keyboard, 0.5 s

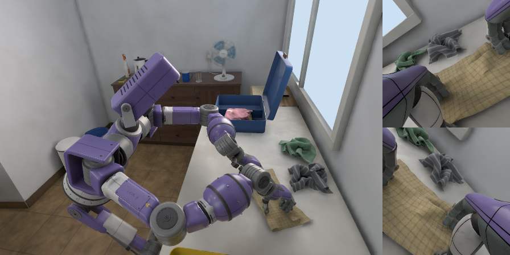R 257 674 560, 0 100 0, 96 0 29, 48, tips 14 15 124, 21 78 125, 4 78 125, -13 80 122. L 203 674 712, 0 100 0, -97 0 -25, 55, tips 15 -12 125, 21 -82 126, 4 -82 125, -13 -82 122. Base. Camera 690, -4 49 87, 100 7 0

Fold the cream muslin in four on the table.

R> r12 s1 x8 thumb 1 5 0 index 0 -4 0 middle 0 -5 0 ring 0 -5 0 L> d1 r12 w1 x13 thumb 0 -8 0 index 0 6 0 middle 0 8 0 ring 0 5 0
